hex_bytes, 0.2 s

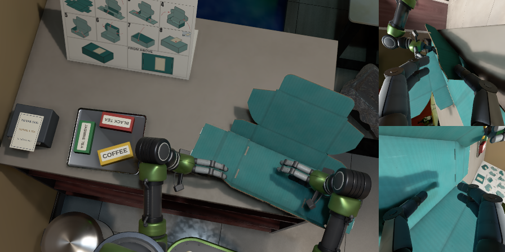R 308 1320 258, -70 60 39, -54 -80 28, 58, tips 0 -37 145, 12 38 147, -12 38 147. L 93 1298 250, 93 32 -19, -31 95 7, 48, tips 0 33 146, 12 -32 146, -12 -32 146. Base. Camera 1365, 0 96 29, 100 0 0

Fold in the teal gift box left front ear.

80080080080080080044E80080080080080080080080080071276F9017DA89A7FC9D4800800800800800800800800800800800800
